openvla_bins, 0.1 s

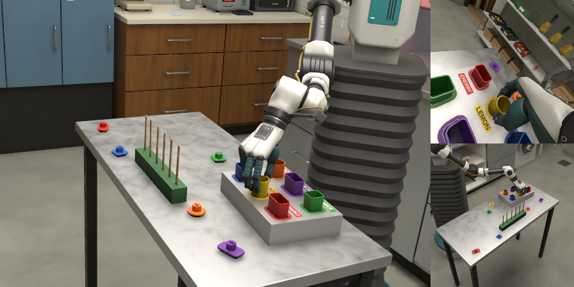R 104 94 1330, -7 93 35, -62 23 -75, 31, tips 15 23 124, 24 69 125, 7 69 125, -10 43 56, -22 42 51. Base. Camera 641, 7 -93 -36

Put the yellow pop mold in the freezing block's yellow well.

128 129 129 128 128 128 44 128 128 128 128 128 128 128 128 128 128 128 128 128 128 128 128 128 128
